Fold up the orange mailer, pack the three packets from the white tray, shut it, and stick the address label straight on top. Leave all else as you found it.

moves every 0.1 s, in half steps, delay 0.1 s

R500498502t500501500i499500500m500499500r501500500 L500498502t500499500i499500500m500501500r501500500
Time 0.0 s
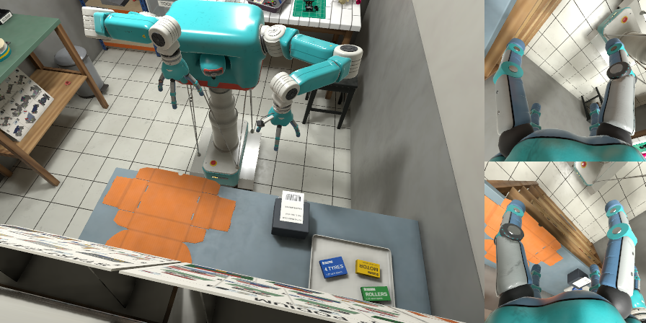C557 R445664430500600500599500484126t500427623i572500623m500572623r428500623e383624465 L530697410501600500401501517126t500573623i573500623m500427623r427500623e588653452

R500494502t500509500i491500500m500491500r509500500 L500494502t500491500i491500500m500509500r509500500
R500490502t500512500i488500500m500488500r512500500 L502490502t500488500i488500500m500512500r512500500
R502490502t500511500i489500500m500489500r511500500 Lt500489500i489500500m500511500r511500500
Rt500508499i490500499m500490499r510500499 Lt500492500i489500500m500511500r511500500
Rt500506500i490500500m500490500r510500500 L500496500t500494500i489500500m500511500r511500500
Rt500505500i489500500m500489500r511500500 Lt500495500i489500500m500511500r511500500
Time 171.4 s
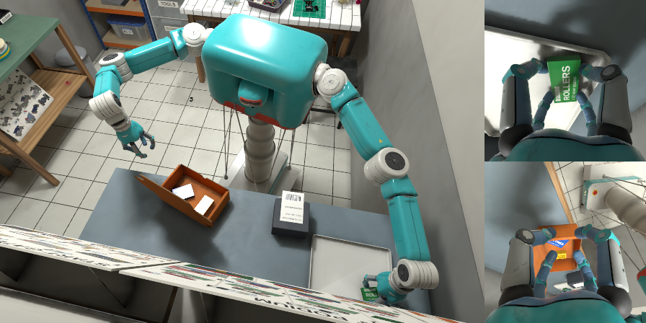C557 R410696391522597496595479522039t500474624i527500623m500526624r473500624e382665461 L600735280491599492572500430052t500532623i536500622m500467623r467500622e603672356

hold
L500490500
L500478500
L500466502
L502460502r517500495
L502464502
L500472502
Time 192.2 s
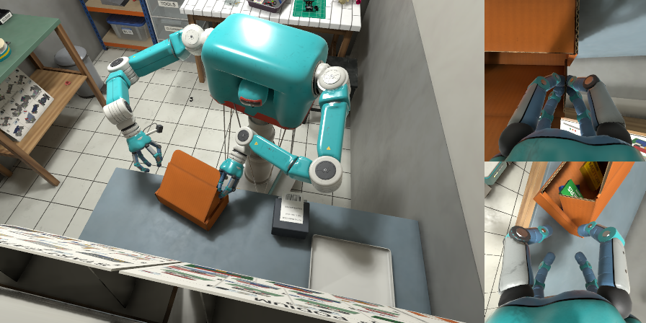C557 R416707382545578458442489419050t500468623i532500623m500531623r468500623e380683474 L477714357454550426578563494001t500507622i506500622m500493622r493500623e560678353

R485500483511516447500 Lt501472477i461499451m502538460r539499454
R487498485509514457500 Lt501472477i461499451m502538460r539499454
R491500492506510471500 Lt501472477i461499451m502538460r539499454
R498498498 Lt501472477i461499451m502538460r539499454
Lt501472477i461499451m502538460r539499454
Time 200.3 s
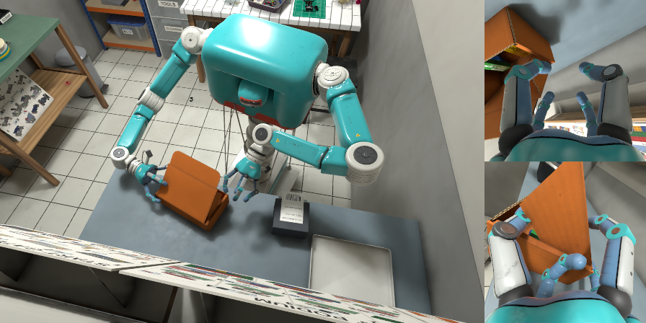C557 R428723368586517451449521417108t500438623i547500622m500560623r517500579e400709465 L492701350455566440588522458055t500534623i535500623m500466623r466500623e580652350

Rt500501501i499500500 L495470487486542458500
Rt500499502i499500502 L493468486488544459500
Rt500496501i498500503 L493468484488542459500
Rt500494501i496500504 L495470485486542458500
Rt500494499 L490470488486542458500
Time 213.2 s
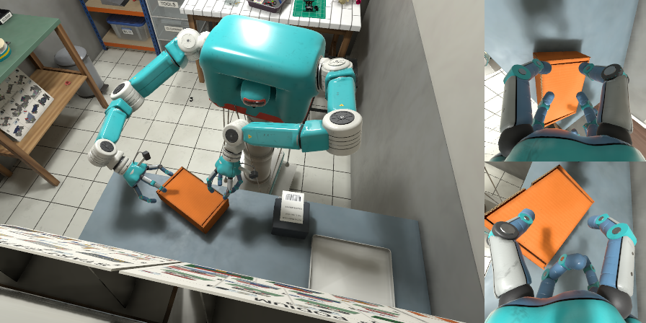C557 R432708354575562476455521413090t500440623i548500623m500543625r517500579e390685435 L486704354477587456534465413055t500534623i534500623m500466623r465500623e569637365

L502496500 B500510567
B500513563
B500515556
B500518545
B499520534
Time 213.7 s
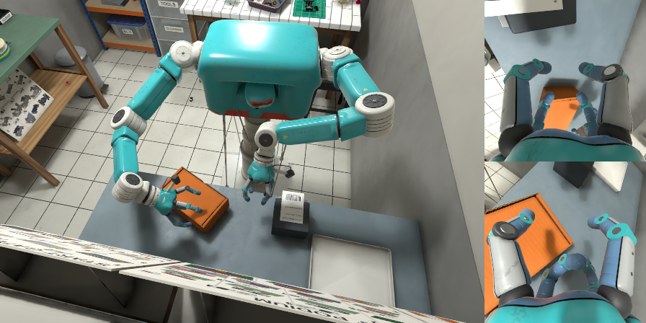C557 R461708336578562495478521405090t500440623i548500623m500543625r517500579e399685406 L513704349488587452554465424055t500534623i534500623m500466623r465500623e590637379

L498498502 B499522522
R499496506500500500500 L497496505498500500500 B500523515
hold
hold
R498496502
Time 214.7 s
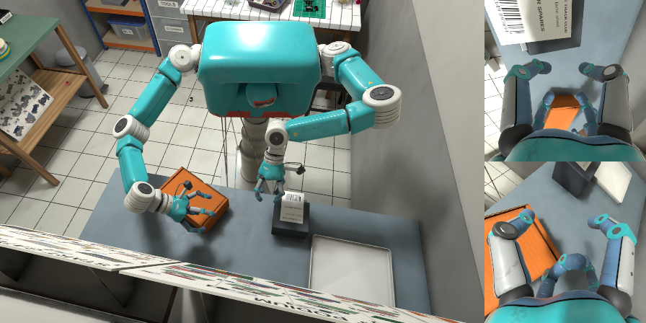C557 R467708334578562500483521404090t500440623i548500623m500543625r517500579e401685402 L519704350491587451558464427055t500534623i534500623m500466623r465500623e593637383

hold
R496496507498500502500t500512500i495500500m500495498r487500523 L505496505500486510500t500496500i496500500m500505500r505500500 B500500500
R491494514495500503500t500519500i488500500m500488499r456500544 L508494510501470523500t500489500i489500500m500512500r512500500
R491490523493500505500i488500500m500487499 L515490516501458533500t500489500i489500500
R476496517492502507500t500512500i488500500m500488500 L510492512502454539500t500490500i489500500m500511500r511500500
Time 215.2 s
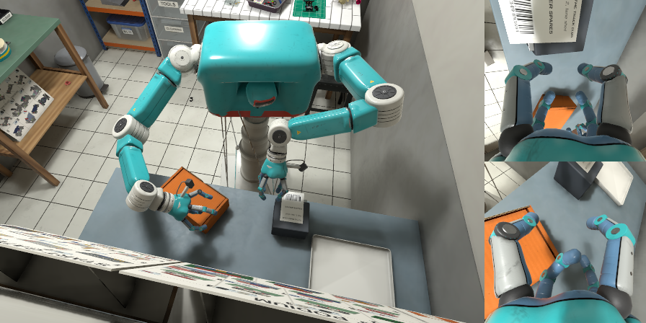C557 R467707337577563499484518403070t500453623i542500623m500537623r500500610e398685404 L521703353489586449573472438042t500528623i529500623m500472623r471500623e597639385

R473498521493502505500t500512500i488500500m500494500 L508496512503452544500t500492497i488500496m500513496r512500496
R480490526491500504500t500512500i490500500m500495500 L512490519503450544500t500498500i498500500m500503500r503500500
R487492524490500506500t500512500i495500500 L519490518505448544500t500493498i490500496m500510496r510500496
R488494518490500506500t500505500i496500500 L519494514507448544500t500483492i477500487m500523486r524500487
R486496517492500507500t500502499i495500499m500495499r503500499 L517494514509450545500t500498499i496500499m500505499r504500499
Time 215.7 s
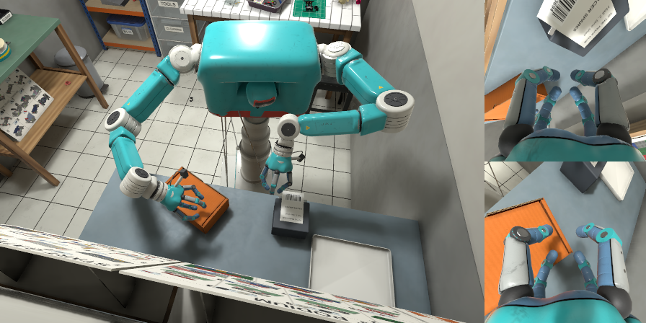C557 R460707342574567492481509402043t500471623i529500623m500527623r474500623e390685411 L523702356479581445597510479019t500517621i517500621m500485621r484500621e607647385

R485494521492498507500t500502500i498500500m500499500r499500500 L517492518508450547500t500506503i507500504m500491504r492500504
R485492523491498504500t500502500r499500500 L517492518510450547500
R483494521491500504500m500502500 L515492516510452547500e532530511
R483494521492502507500 L515492516512454548500
R483494523492500507500 L515492516514454548500
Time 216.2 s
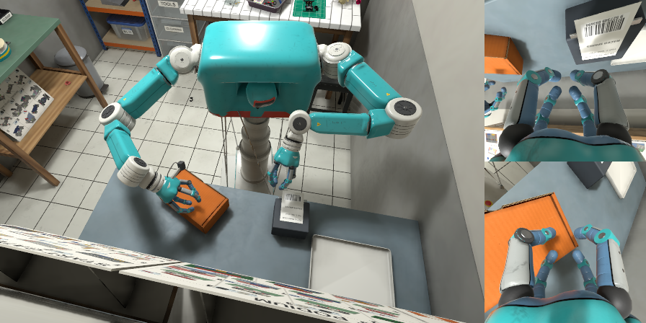C557 R455706347569571486480499402039t500473623i526500623m500526623r474500623e384683417 L528700360470575441578555530025t500519623i519500623m500481623r481500623e616656388

R483494523490500506500 L515494516514454548500
R481494521490500506500 L515494516514456548500
R481492521491500504500 L512494511516458548500
R483494523493500505500 L509496504518458549500
R483494521492500507500 L507502497518458549500
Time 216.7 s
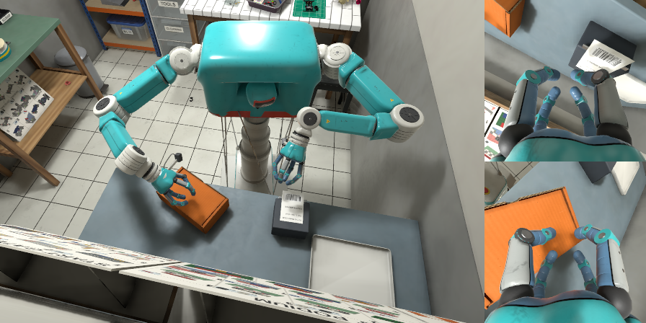C557 R450705352566572480481491402040t500474623i526500623m500527623r473500623e378681425 L531699363463569438533572561026t500520623i519500623m500480623r481500623e623668393

R483494521490500506500 L506506493518460551500
R483494523490500506500 L506510493520462551500e517556526
R483494523492500507500 L507512495522462552500e515554528
R483494521493500505500 L507514495522462552500e514558532
R483494521491500504500 L509514496522462552500
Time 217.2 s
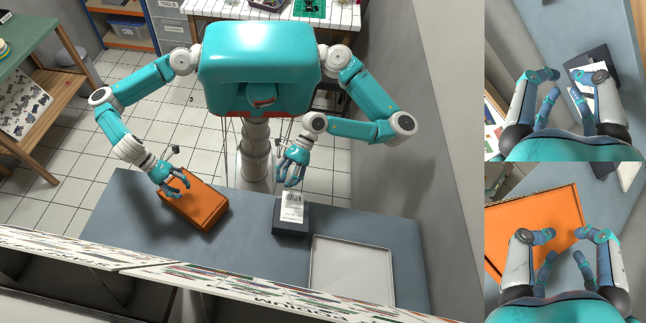C557 R445704358561575474481482403040t500474623i526500623m500527623r473500623e373678432 L532702361455561435472560575026t500520623i519500623m500480623r480500623e627684400

R483494521490500506500 L511514496524464552500
R483494523492500507500 L513516499526466553500
R483492521492502507500 L515518499526468553500
R483494521490502506500 L516518501526468553500
R483494521491500504500 L517518506527468553500e508558557
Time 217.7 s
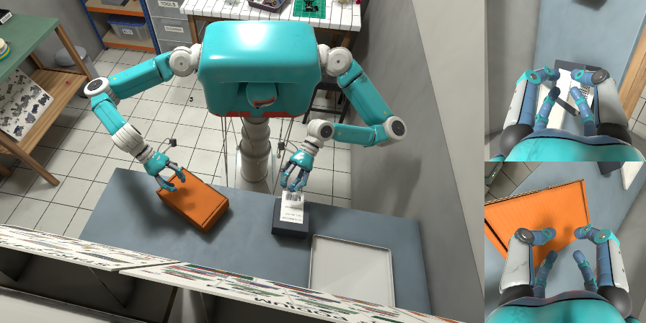C557 R440703363557575467481473406040t500474623i526500623m500527623r473500623e369673441 L535707360448553433428516568026t500520623i519500623m500480623r480500623e630702414

R483494523493500505500 L517518508529470553500
R483494523492500507500 L519518508530472551500
R483494521490500506500e489468534 L520518510530474551500
R483494521490500506500 L521518515529474553500
R483494521492500507500 L519516516528474551500e482556584
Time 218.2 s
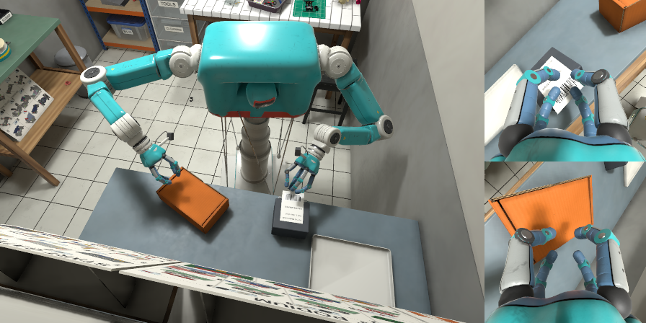C557 R435702368553575461483464408040t500474623i526500623m500527623r473500623e366666450 L541712362442545432419459542026t500520623i519500623m500480623r480500623e630716432

R481496521492500507500 L517516526521480543500e470560592
R481496521491500504500 L513514535511486533500e465556597
R483494523491500504500 L507520532500492520500e466544591
R485494521492500507500 L504524521492496510500e478526573
R488496518493500505500 L501518516489498506500
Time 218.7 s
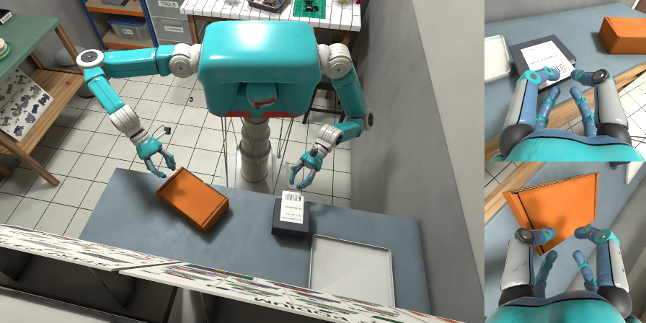C557 R430702374548575454486455412040t500474623i526500623m500527623r473500623e365656459 L544717369439532428433430526026t500520623i519500623m500480623r480500623e622729456

R489496512495500503500 L499506516487500503500
R494496509498500502500 L500500510
hold
R500498500
hold
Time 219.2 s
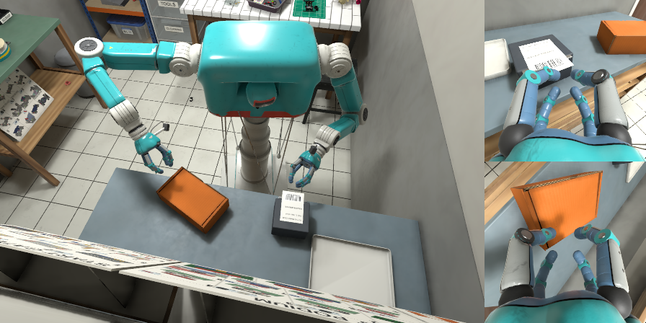C557 R429701376547574452486453413040t500474623i526500623m500527623r473500623e365652462 L544718371438527426434431529026t500520623i519500623m500480623r480500623e622730461

hold
L499500496498500500500
L497504487
L494504480496500501500
L495502476
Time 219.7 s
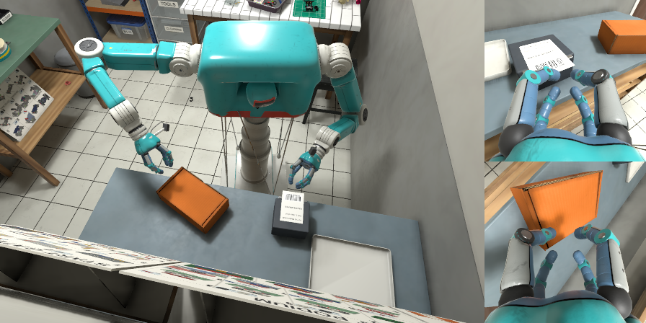C557 R429701376547574452486453413040t500474623i526500623m500527623r473500623e365652462 L544719369438526426434431530026t500520623i519500623m500480623r480500623e621730459

L497502477498500500500
L496500479498500500500
L496498481
L496498481
L497498483
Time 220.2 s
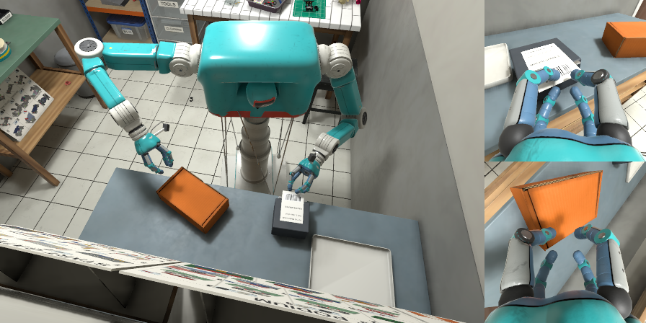C557 R429701376547574452486453413040t500474623i526500623m500527623r473500623e365652462 L542720362438525425434432532026t500520623i519500623m500480623r480500623e620730454

L499498487
L499498494
hold
hold
Lt500496500i497500500m500503500r504500500
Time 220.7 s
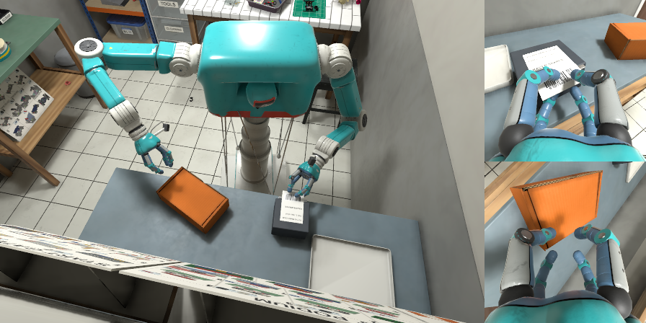C557 R429701376547574452486453413040t500474623i526500623m500527623r473500623e365652462 L542720360438525425434432532026t500520623i519500623m500480623r480500623e619730452

Lt500495500i496500500m500504500
Lt500495500r505500500
Lt500495500i496500500m500504500r505500500
Lt500495500i496500500m500504500r505500500
Lt500495500i496500500m500504500r505500500
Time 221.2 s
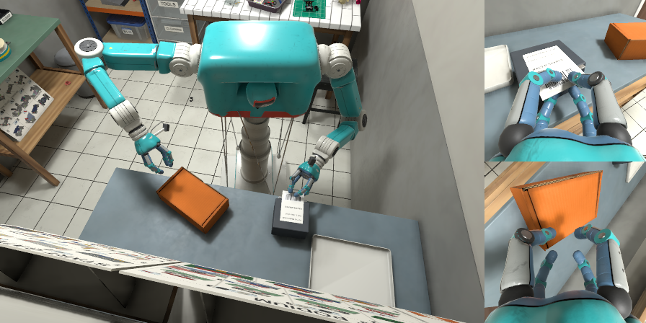C557 R429701376547574452486453413040t500474623i526500623m500527623r473500623e365652462 L542720360438525425434432532015t500513623i515500623m500484623r486500623e619730452

Lt500495500i496500500m500505500r505500500
Lt500495500i496500500m500505500r505500500
Lt500495500i495500500m500505500r505500500
Lt500498500i495500500m500505500r506500500
Lt500500499i495500500m500505500r500500499
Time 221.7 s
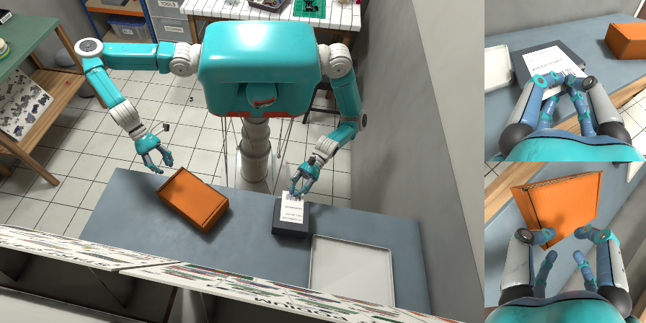C557 R429701376547574452486453413040t500474623i526500623m500527623r473500623e365652462 L542720360438525425434432532004t500507624i510500623m500490623r491500624e619730453

Li494500500m500500499r500500499
Lt500496498i497500498m500503498r505500497
Lt500492497i493500495m500508495r511500495
Li493500495
Lr510500496
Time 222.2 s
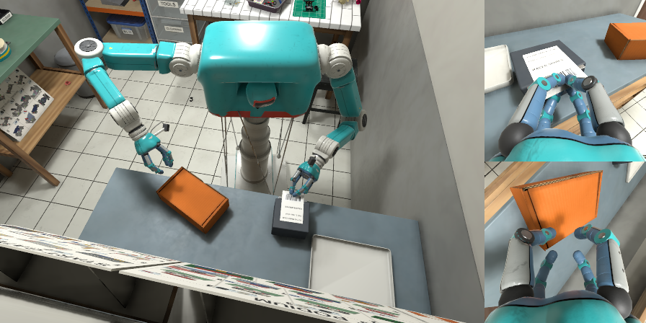C557 R429701376547574452486453413040t500474623i526500623m500527623r473500623e365652462 L542720360438525425434432532002t500507624i508500623m500492623r492500624e619730452

Lr509500496
hold
hold
L500494500
L500488498502500500500
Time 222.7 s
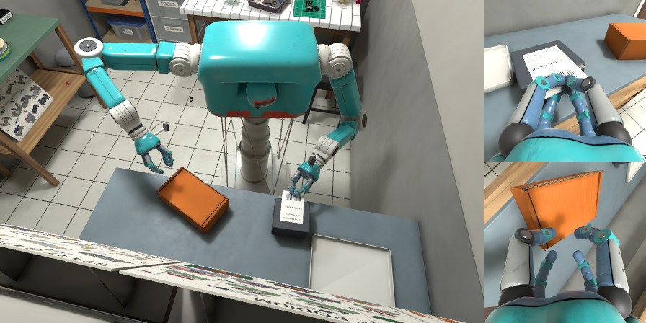C557 R429701376547574452486453413040t500474623i526500623m500527623r473500623e365652462 L542720360438525425434432532001t500507624i508500623m500492623r493500624e619730452

L500482498504500501500
L500480498504500499500e506494483
L498478498504500499500e505492478
L498472498506500499500
L498468500509500498500
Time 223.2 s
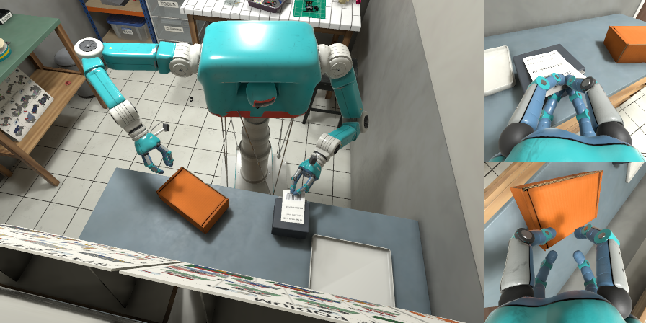C557 R429701376547574452486453413040t500474623i526500623m500527623r473500623e365652462 L542715360438528426434430528001t500507624i507500623m500492623r493500624e620729447

L500464498509500498500
L500460498511500498500
L500458500511500498500t500493496m500506497r508500496
L499452504511500498500
L501448506511500498500e487488454
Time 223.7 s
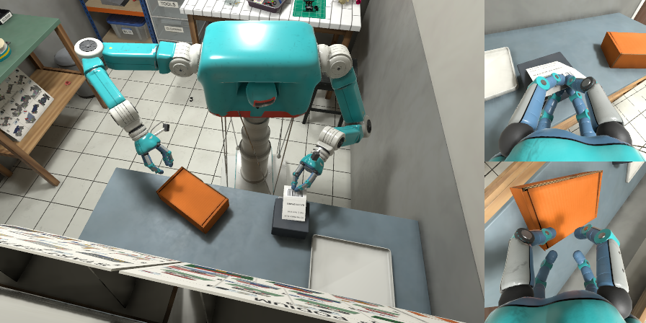C557 R429701376547574452486453413040t500474623i526500623m500527623r473500623e365652462 L542704360439537430433429522001t500507624i507500623m500492623r493500624e619726436

L500450508511500498500e476496460
L500458508508500500500e479494465
L501474506
hold
L500496500
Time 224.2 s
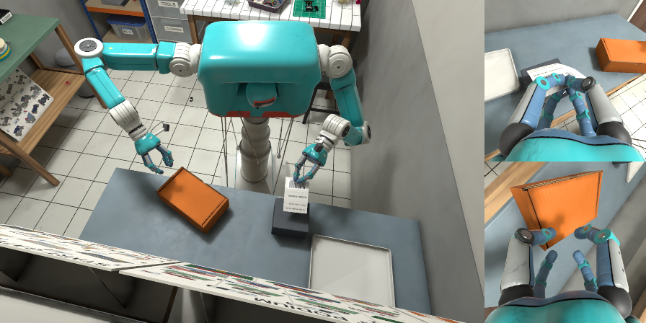C557 R429701376547574452486453413040t500474623i526500623m500527623r473500623e365652462 L542696361439541432432429517001t500507624i507500623m500492623r493500624e616724429

hold
L496498501
L476500499502504500500
L451500498502508500500
L431498506500512500500
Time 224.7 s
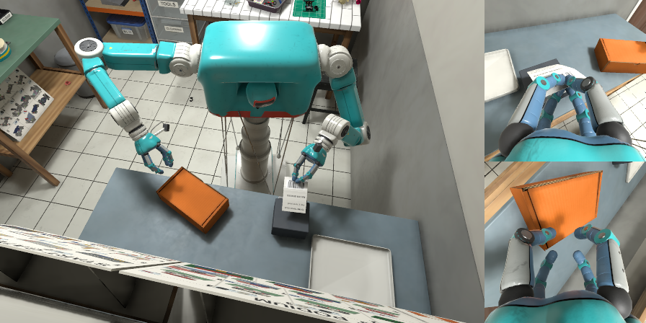C557 R429701376547574452486453413040t500474623i526500623m500527623r473500623e365652462 L537696360437541434433428519001t500507624i507500623m500492623r493500624e612725426

L421498516500514502500e428518484
L415498516502516502500e421518487
L411498514502516502500e435504480
L412498510502514502500e444496476
L412498510502514502500e445494478
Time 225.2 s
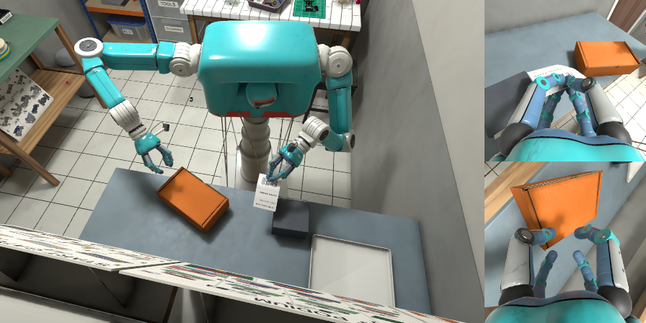C557 R429701376547574452486453413040t500474623i526500623m500527623r473500623e365652462 L516697364429541443437427527001t500507624i507500623m500492623r493500624e594727420

L412498510502516502500e445492480
L412500510502516502500e447492480
L412500510501516504500e448490483
L412498512501516504500e448486485
L412498512502514502500e448484485
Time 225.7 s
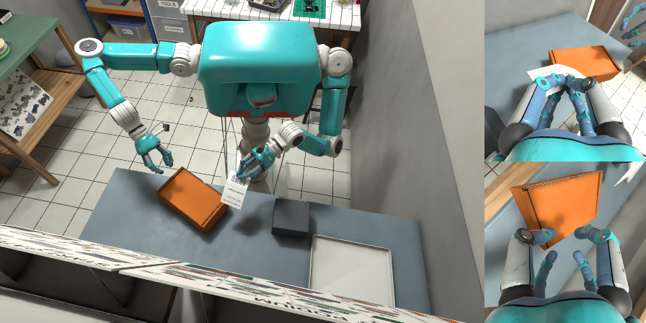C557 R429701376547574452486453413040t500474623i526500623m500527623r473500623e365652462 L491697366420539455444425534001t500507624i507500623m500492623r493500624e579724415

L412498510500514502500
L412498510499516504500
L414500510501516504500
L425506506502512502500
L438512501502510502500
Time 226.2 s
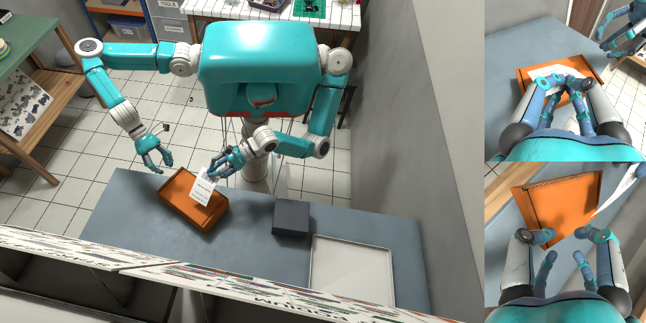C557 R429701376547574452486453413040t500474623i526500623m500527623r473500623e365652462 L466697368413538467451423541001t500507624i507500623m500492623r493500624e565718411

L460516497500506502500e483490494
L477518495
L493512496
hold
hold
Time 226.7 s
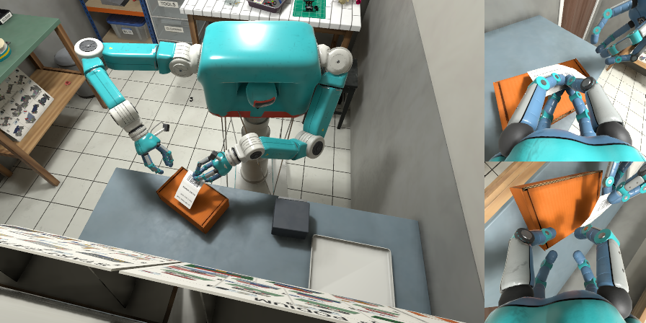C557 R429701376547574452486453413040t500474623i526500623m500527623r473500623e365652462 L458702367412537470453423543001t500507624i507500623m500492623r493500624e562717411

Lm500506498r507499497
L500500500
L494508499
L488516497500498500500
L490518498
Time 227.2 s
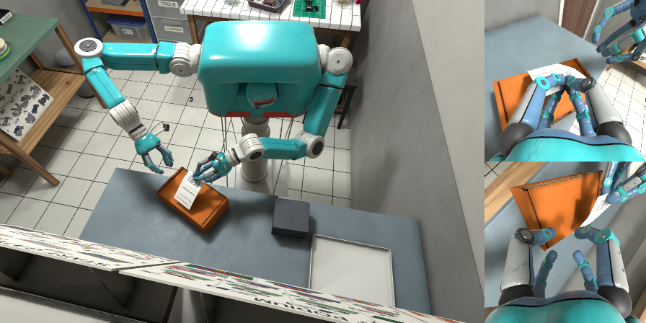C557 R429701376547574452486453413040t500474623i526500623m500527623r473500623e365652462 L457703367412537470453423543001t500507624i507500623m500492624r493500624e561718412

R502498498 L496518499
R511502486 L502518500
R520506472 L505518505
R531510460 L505518507
R539514451 L505518507
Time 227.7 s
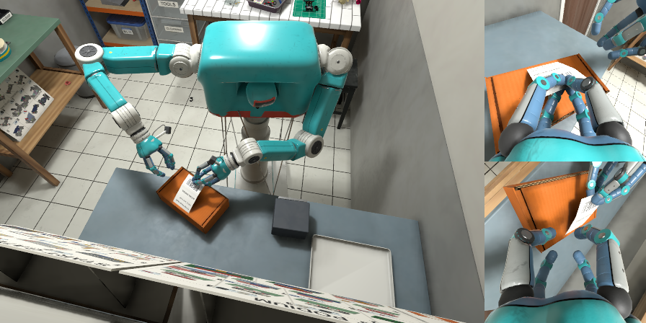C557 R433703370547574452486453413040t500474623i526500623m500527623r473500623e365661454 L457709367412537469453423543001t500507624i507500623m500492624r493500624e562720414

R542514446 L505516507502500498500
R542514448 L505514505505500497500
R538514455 L503512505505500495500
R535516462 L503512505505500495500
R531518470 L503510505507502495500
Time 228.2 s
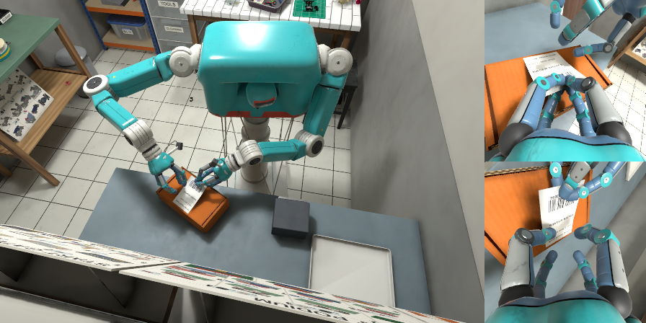C557 R443707358547574452486453413040t500474623i526500623m500527623r473500623e371677436 L458714368413540470451423540001t500507624i507500623m500492624r493500624e563721416

R527518477 L501508504510502494500
R524514485 L502506502510500494500
R517510489 L502506502508500493500
R510504494 Le502494490
L500498502502500498500
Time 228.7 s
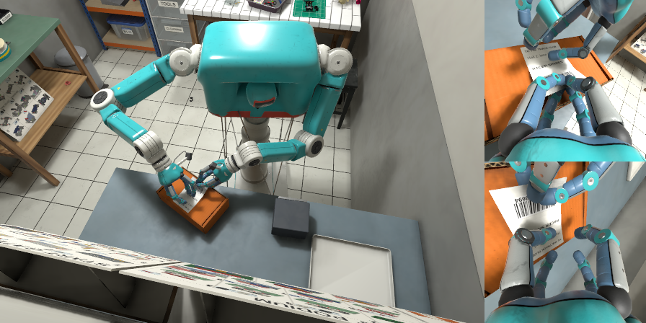C557 R450712352547574452486453413040t500474623i526500623m500527623r473500623e376682430 L459717369415547474447423535001t500507624i508500623m500492624r493500624e563720414

L500498502
R500498502
R500498502
hold
R500500502
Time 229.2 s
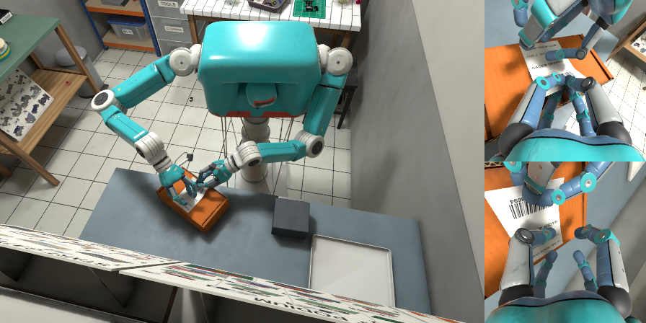C557 R450712352547574452486453413040t500474623i526500623m500527623r473500623e376682430 L458717369416547475447423534001t500507624i507500623m500492624r493500624e563720414

R500504502
R502508502
R502510502
R502512502
R501514504500498500500
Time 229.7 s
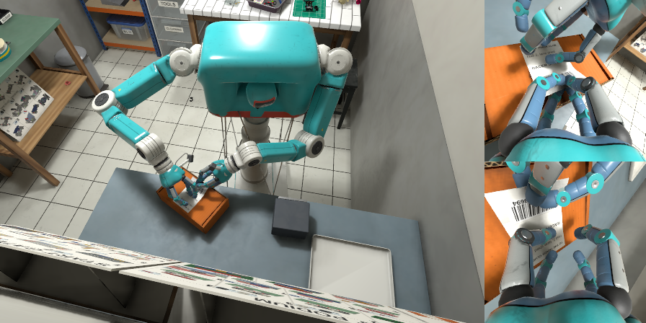C557 R450715352547574452486453413040t500474623i526500623m500527623r473500623e376684431 L458717369416547475447423534001t500507624i508500623m500492624r493500624e563720414

R501512504
R502508502
R500506502
R500506502t500497501
hold
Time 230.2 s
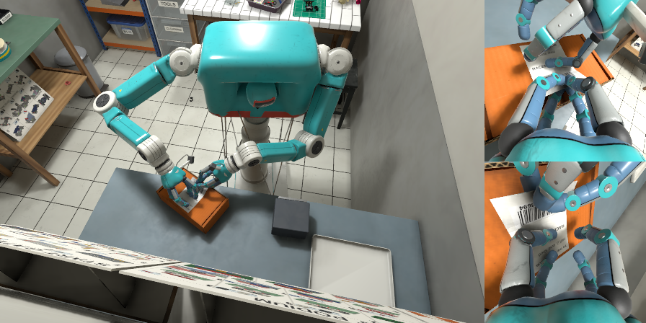C557 R450717353548574453487453413038t500476622i526500623m500527623r474500623e376685431 L458717369416547474447423534001t500507624i507500623m500492624r493500624e563720414

Rt500496501
Rt500495502r498500501
Lt500496498i496500498m500503498r504500498
Rt500494502 Lt500501500i499500500m500501500r501500500
Rr497500501 Lt500502500i502500500m500499500r498500500
